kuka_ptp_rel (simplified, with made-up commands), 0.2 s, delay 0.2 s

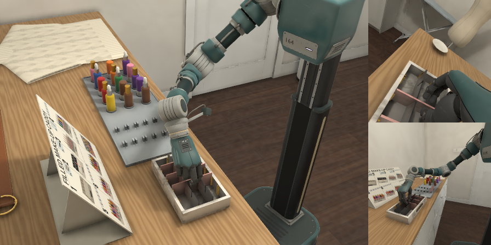R joints 43 20 -48 77 67 -65 -37, 569 32 68, -3 6 -100, 33 94 5, 14, tips 15 32 125, 24 61 125, 6 61 125, -10 40 66, -21 39 59. Torso joints 818. Base. Camera 1141 661 913, -52 -61 -60, -77 64 2

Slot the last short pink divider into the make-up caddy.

PTP_REL {A1 -4.03, A2 5.53, A3 2.31, A4 8.34, A5 -4.32, A6 0.59, A7 9.99}
GRIP(14.6)
